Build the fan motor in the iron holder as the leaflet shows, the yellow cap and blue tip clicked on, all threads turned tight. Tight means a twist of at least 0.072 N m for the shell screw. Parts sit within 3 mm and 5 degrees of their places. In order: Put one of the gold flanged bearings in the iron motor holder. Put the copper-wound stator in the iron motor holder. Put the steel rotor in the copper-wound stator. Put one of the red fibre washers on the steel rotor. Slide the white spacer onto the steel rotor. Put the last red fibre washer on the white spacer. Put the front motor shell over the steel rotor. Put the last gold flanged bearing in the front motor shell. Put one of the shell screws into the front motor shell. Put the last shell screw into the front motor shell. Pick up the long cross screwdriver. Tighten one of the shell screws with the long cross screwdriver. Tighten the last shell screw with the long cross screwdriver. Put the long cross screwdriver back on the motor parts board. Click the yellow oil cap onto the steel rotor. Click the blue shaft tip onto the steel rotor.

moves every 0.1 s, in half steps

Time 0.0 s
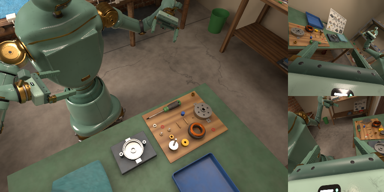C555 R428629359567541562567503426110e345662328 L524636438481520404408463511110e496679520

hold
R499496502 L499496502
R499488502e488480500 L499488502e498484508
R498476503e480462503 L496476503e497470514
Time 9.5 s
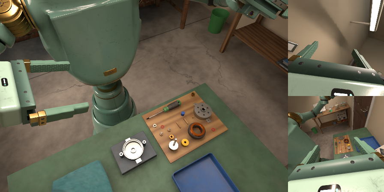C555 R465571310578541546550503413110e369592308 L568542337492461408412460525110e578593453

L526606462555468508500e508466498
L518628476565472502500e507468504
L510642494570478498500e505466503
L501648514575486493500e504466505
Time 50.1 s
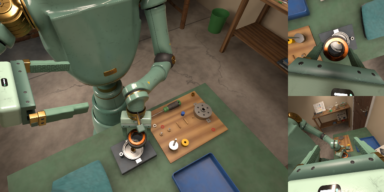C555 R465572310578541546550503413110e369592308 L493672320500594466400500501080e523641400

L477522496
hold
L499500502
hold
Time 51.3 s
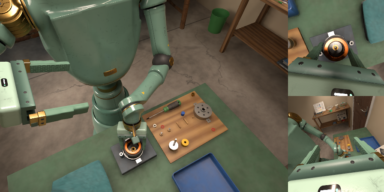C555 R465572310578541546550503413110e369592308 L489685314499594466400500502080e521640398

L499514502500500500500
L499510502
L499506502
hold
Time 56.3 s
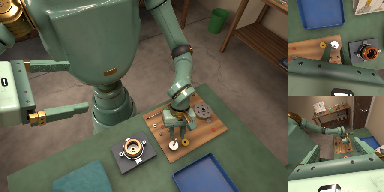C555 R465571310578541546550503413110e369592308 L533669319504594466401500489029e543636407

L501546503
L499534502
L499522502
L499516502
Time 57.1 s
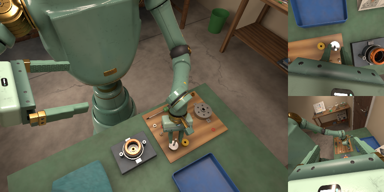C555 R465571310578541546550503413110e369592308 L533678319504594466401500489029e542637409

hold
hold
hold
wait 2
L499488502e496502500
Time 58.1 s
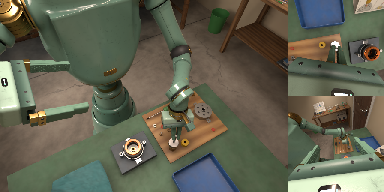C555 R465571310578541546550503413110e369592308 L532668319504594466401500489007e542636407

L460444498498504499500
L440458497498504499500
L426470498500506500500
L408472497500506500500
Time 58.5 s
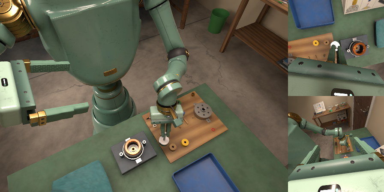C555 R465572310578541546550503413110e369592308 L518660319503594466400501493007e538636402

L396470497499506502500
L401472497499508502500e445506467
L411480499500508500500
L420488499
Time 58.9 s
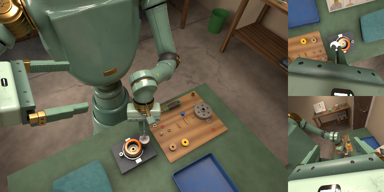C555 R465572310578541546550503413110e369592308 L498656318501594466400501498007e527637395

L429496500499504502500
L447504500
L468508500
L486506501500500500500
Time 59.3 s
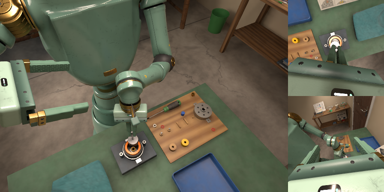C555 R465571310578541546550503413110e369592308 L489657318500594466400500499007e521637393

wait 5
L502498501
hold
hold
hold
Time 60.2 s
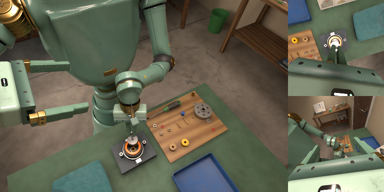C555 R465571310578541546550503413110e369592308 L489657318500594466400500499007e521637393

L499508493
L501522487
L499536486
L499542490
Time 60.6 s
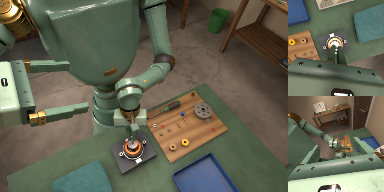C555 R465572310578541546550503413110e369592308 L488663315500594466400500499007e522637393

L500536496501500503500
L500526500
L499520502500500500500
L499518502
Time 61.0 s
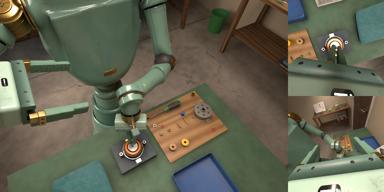C555 R465571310578541546550503413110e369592308 L488669314500594466400499499007e523637394

L501518503e496506507
L501516503
hold
L500500500
hold
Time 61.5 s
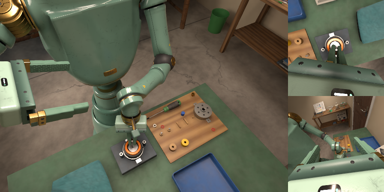C555 R465571310578541546550503413110e369592308 L488672315500594466400499499007e522638395

hold
L500500500500500500515
hold
hold
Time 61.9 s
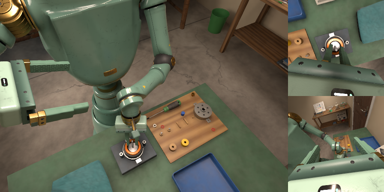C555 R465571310578541546550503413110e369592308 L488672314500594466400499499022e522638395

hold
L499494502
L499482502
L500466500
L502452501
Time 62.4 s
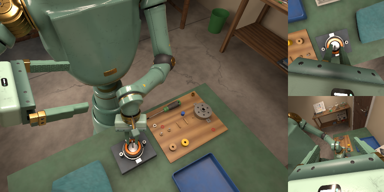C555 R465571310578541546550503413110e369592308 L488668314500594466400499499022e522638394

L510456508503500499500
L522472519506496501500
L533496532511494501500
L543518542513492501500
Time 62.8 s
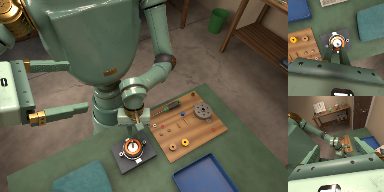C555 R465571310578541546550503413110e369592308 L492662318500595470400499497022e523637394

L556536552518490501503e520516538
L571548565522488501500e527518547
L578552573527486501500e534514551
L578554573527486501500e538510551
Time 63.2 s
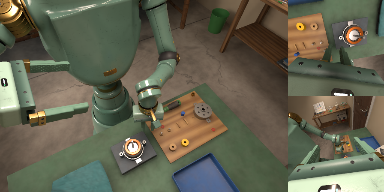C555 R465572310578541546550503413110e369592308 L506671331501599484401499488025e529641404

L572556568522488501500e535506549
L562556557518490501500e528506545
L548556545513492501500e518506537
L534558533509496500500e510506531
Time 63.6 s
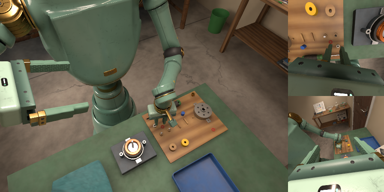C555 R465571310578541546550503413110e369592308 L519683343500600498402500480025e535642414

L524552523504498500500e505506524
L516538513e500504516
L508522507
hold
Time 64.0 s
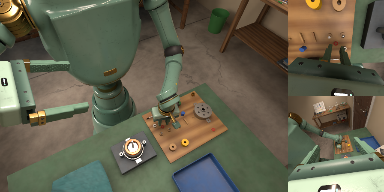C555 R465571310578541546550503413110e369592308 L523692346500600500402500480025e536643418

hold
hold
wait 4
L500508500
L500520500
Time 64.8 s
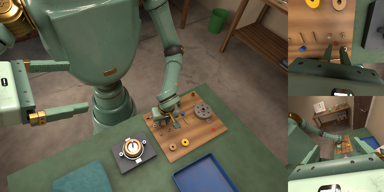C555 R465571310578541546550503413110e369592308 L523692346500600499402500480025e536643418

L499532502
L499538502
L500530500
L502518501500500500500
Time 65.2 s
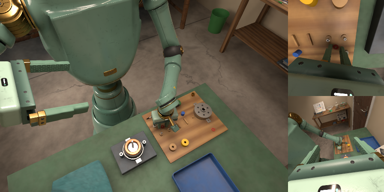C555 R465571310578541546550503413110e369592308 L523700346500600500402500480025e535644418

hold
hold
hold
L500500500500500500495
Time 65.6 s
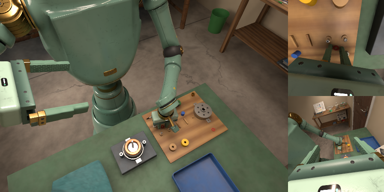C555 R465571310578541546550503413110e369592308 L523701346500600500402500479025e535644418

hold
hold
hold
L500498500501498498491
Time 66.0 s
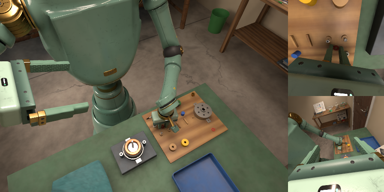C555 R465571310578541546550503413110e369592308 L523701346500600500402500479016e535644418

hold
L500500500500500500500
hold
hold
hold
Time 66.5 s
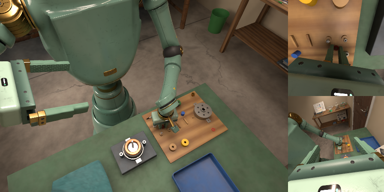C555 R465571310578541546550503413110e369592308 L523701346500600500402500479016e535644418

hold
hold
hold
L501500503
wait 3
L500488500
L500470500
L498444499
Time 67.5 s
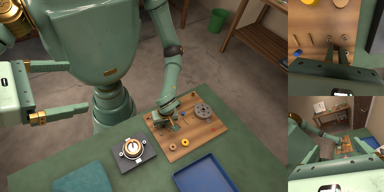C555 R465571310578541546550503413110e369592308 L523698346500600500402500479016e535643418

L495422497
L486410488500502500500
L471408477502506501500e496488454
L453418460502508501500e500476434
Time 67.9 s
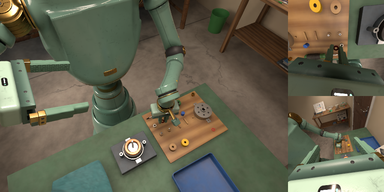C555 R465571310578541546550503413110e369592308 L520680344500600500402500481016e536641413

L440432448500510500500e517454416
L426444440501514498500e506446407
L419452436502514501500e478454408
L420458437499514502500e470454415
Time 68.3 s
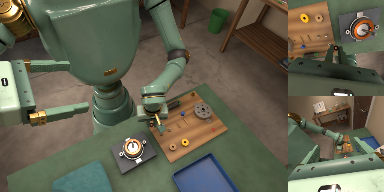C555 R465571310578541546550503413110e369592308 L506668332501600501401501490016e536632394

L429464442499512502500e466458429
L437474449499510502500
L441486454499508502500
L455498466
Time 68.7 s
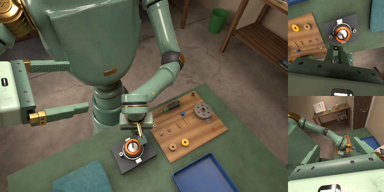C555 R465572310578541546550503413110e369592308 L492663321500600501400500497016e527625381

L471506477498502499500
L487506490
L497502498
hold
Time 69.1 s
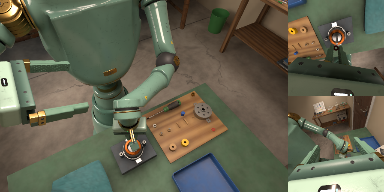C555 R465571310578541546550503413110e369592308 L488664318501600501400501498016e523624379

hold
L499502493
L501504487
L501508487
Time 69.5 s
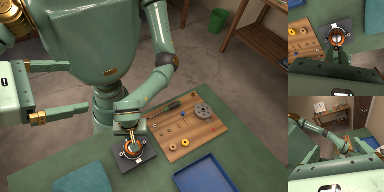C555 R465571310578541546550503413110e369592308 L488664316501600501400501498016e522623378

L499512493
L499514497
L500514500
L500522500
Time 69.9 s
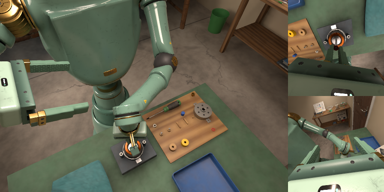C555 R465571310578541546550503413110e369592308 L488667315501600501400501498016e521624378

L499534502
L499546502
L499552502
L500550500497502501500
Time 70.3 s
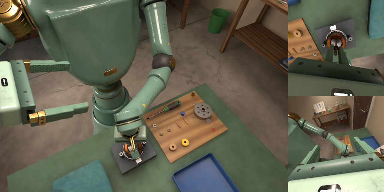C555 R465571310578541546550503413110e369592308 L488677315501600501400501498016e519626380

L500544500
L499532502
L499518502
L500508500
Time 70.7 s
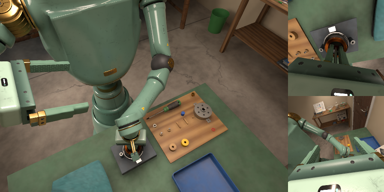C555 R465571310578541546550503413110e369592308 L488684315500600500400500499016e518628381

hold
hold
L499500502500500500510
L499500502500500500505
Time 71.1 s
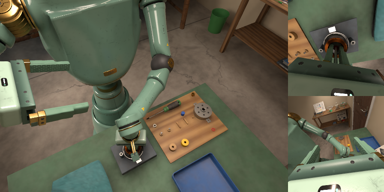C555 R465571310578541546550503413110e369592308 L488684315500600500400500499026e518628381

L500496500
L500486500
L500468500
L500440500
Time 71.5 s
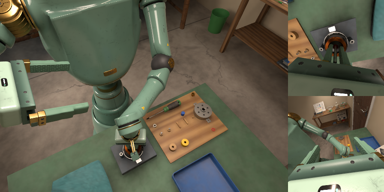C555 R465572310578541546550503413110e369592308 L488682315500600500400500499021e519627381

L500418500e506488490
L501416503
L504430505500500500503
L514458517498500499500
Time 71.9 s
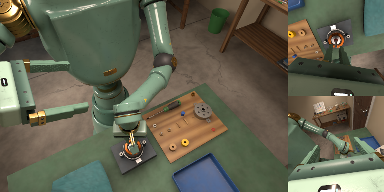C555 R465571310578541546550503413110e369592308 L488667315500600499400500499021e521625379

L526486531493500501503
L538514546488502500500
L547536560484502500505
L558550573481502501500
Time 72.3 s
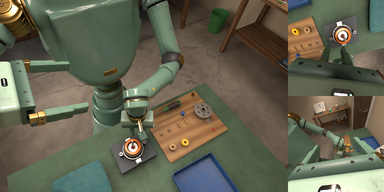C555 R465571310578541547550503413110e369592308 L496667324500600490400500500032e531631390

L565556582478502502503e561552630
L564560579478504502500e554540633
L555562570481504501500e545522621
L543562554488502500500e533510594
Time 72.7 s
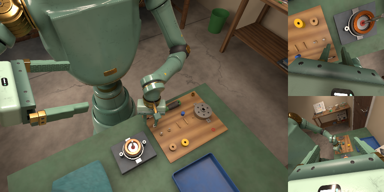C555 R465571310578541546550503413110e369592308 L509679340499597475400499502035e543639416

L531560540494500499500
L518550526
L510536515
L505518507
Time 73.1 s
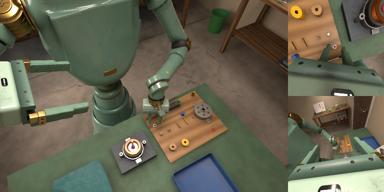C555 R465571310578541546550503413110e369592308 L513689346500596472400500502035e545640426

L501504503499500502500
hold
hold
L500500500
hold
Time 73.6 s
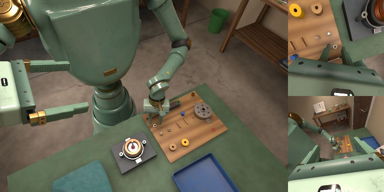C555 R465571310578541546550503413110e369592308 L514690346499596472400499502035e545640427

L500504500
L500514500
L502526501501502498500
L501538503
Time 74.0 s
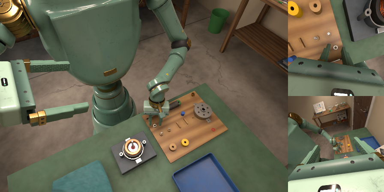C555 R465571310578541546550503413110e369592308 L514694346499596472400500503035e545640427

L499536502
L499526502
L500512500
hold
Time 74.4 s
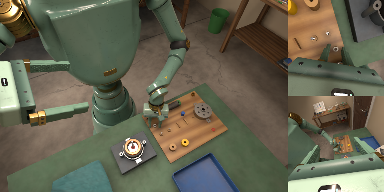C555 R465571310578541546550503413110e369592308 L514699346499596472400500503035e544641427

hold
L499500502498500499465
hold
hold
